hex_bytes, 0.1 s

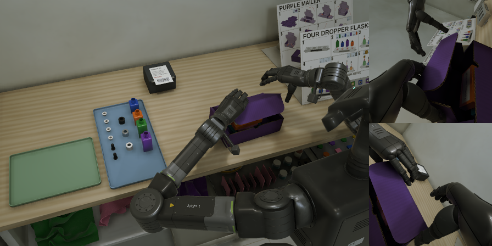R 344 844 946, -23 93 30, -82 -35 46, 93, tips 15 -7 125, 21 101 126, 4 101 126, -12 101 121, -28 101 104. L 197 900 907, 11 65 76, -69 60 -41, 93, tips 15 7 124, 21 -101 125, 4 -101 125, -13 -101 122, -28 -101 104. Base. Camera 1838, 1 73 68, 100 -2 0

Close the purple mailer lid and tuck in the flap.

8298317F58A68248A40738008008008008008008008008008008008008008008007FE8047FF8008008000AF800800800800800800800800800800800800800800800800800800
